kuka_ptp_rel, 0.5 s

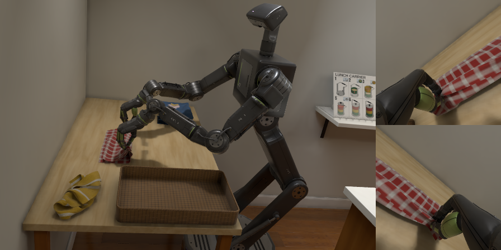R joints 43 20 -44 82 18 -71 38, 610 -131 65, 5 -1 -100, 100 2 5, 2, tips 18 31 124, 22 48 125, 5 47 125, -13 47 121, -28 50 109. L joints 39 12 -36 82 8 -74 36, 608 110 66, 6 1 -100, -100 -3 -6, 0, tips 14 -36 124, 19 -51 125, 6 -50 126, -13 -47 122, -27 -49 109. Torso joints 442. Base. Camera 584 1421 722, -16 -91 -38, -98 12 13

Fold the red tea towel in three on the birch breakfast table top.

R: PTP_REL {A1 0.58, A2 -0.07, A3 0.19, A4 -0.13, A5 0.10, A6 -0.22, A7 -0.28}
R: GRIP(0.0)
L: PTP_REL {A1 0.55, A2 -0.09, A3 0.20, A4 -0.13, A5 0.13, A6 -0.01, A7 -0.19}
